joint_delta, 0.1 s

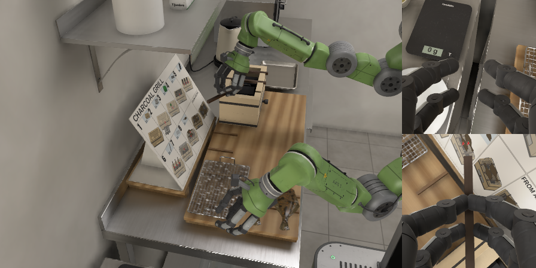R joints -3 20 77 20 55 -115 81, 680 -89 1132, 35 31 -88, 80 -59 11, 0, tips 18 -5 142, 18 4 142, -18 9 146, -18 -9 146. L joints 31 0 44 92 52 -119 117, 568 430 1087, 63 14 -77, 21 -98 0, 25, tips 18 23 147, 18 -18 147, -18 -18 147, -18 18 147. Torso joints 769. Base. Camera 459 1047 1866, 20 -75 -62, -97 -24 -2

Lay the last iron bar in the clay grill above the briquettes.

R503447551517459508577501t500524482i500465471m500455464r500546463 L500500500501500500500478t500493497i500511496m500511496r500490496 B500500500
